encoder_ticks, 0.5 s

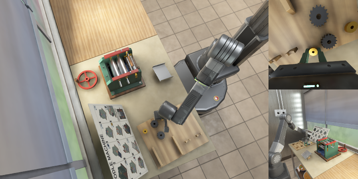R joints -33 41 81 0 59 -41, 534 235 23, -1 0 -100, 96 -27 -1, 29. Torso joints 291. Base. Camera 729 362 1144, -9 -30 -95, -93 37 -3
1668,2515,2965,2050,2714,1578,29,291,0,0,2048

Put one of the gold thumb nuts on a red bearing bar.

1722,2418,2963,2049,2812,1519,0,291,0,0,2048
